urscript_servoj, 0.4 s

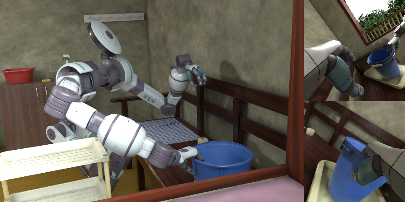R joints 132 55 -122 79 1 41 78, 845 -278 213, 15 43 -89, 37 81 45, 2, tips 21 50 152, 29 77 153, 5 68 154. L joints 69 41 3 131 68 -79 3, 682 219 500, 39 -31 -86, -67 54 -50, 85, tips 21 -5 153, 30 -110 155, 6 -111 155. Torso joints 222. Camera 1305 -1414 817, -49 84 -22, 87 49 -6
servoj([2.3095, 0.9577, -2.1356, 1.3808, 0.0109, 0.7080, 1.3603]) # right
rq_move(250) # right
set_thumb([0.021, 0.050, 0.152]) # right
set_index([0.029, 0.077, 0.153]) # right
set_middle([0.005, 0.068, 0.154]) # right
servoj([1.2106, 0.7131, 0.0455, 2.2788, 1.1930, -1.3742, 0.0595]) # left
rq_move(73) # left
set_thumb([0.021, -0.005, 0.153]) # left
set_index([0.030, -0.110, 0.155]) # left
set_middle([0.006, -0.111, 0.155]) # left
set_torso([0.222])

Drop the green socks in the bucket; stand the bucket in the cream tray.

servoj([2.3029, 0.9635, -2.1281, 1.3824, 0.0133, 0.7110, 1.3496]) # right
rq_move(177) # right
set_thumb([0.021, 0.030, 0.153]) # right
set_index([0.029, 0.096, 0.154]) # right
set_middle([0.006, 0.085, 0.155]) # right
rq_move(71) # left
